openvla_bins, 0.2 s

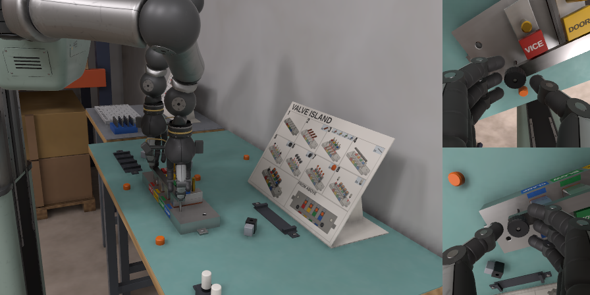R -106 109 1037, -3 95 32, -16 -32 93, 37, tips 0 -25 145, 23 22 146, 0 29 147, -23 22 146. L -206 37 1235, -4 95 32, -10 32 -94, 34, tips 0 26 145, 23 -22 146, 0 -25 147, -23 -23 146. Base. Camera 534, 4 -95 -32

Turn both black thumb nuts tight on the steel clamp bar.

129 128 128 131 42 99 74 128 128 128 128 129 129 128 127 128 128 129 129 128 128 128 133 44 99 70 128 128 128 128 128 128 128 128 128 128 128 128 128 128 128
